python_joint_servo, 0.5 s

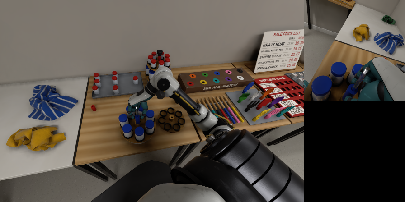R joints 9 41 130 81 -92 -9, 362 -194 131, -24 21 -95, 57 82 4, 15, tips 15 26 124, 16 68 125, 7 45 72, -10 40 66, -22 39 59. Torso joints 316. Base. Head -37 48. Camera 81 -51 630, 49 -39 -78, -59 -80 3
arm.servo_j([0.161, 0.717, 2.267, 1.415, -1.598, -0.162])
arm.gripper.move(0.015)
arm.move_thumb(0.015, 0.026, 0.124)
arm.move_index(0.016, 0.068, 0.125)
arm.move_middle(0.007, 0.045, 0.072)
arm.move_ring(-0.010, 0.040, 0.066)
arm.move_little(-0.022, 0.039, 0.059)
torso.move(0.316)
base.move(0.000, 0.000, 0.000)
head.move(-0.637, 0.841)

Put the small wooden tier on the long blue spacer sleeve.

arm.servo_j([0.271, 0.786, 2.148, 1.535, -1.634, -0.207])
arm.gripper.move(0.025)
arm.move_thumb(0.015, 0.019, 0.124)
arm.move_index(0.016, 0.075, 0.125)
arm.move_middle(0.006, 0.043, 0.074)
arm.move_little(-0.021, 0.039, 0.060)
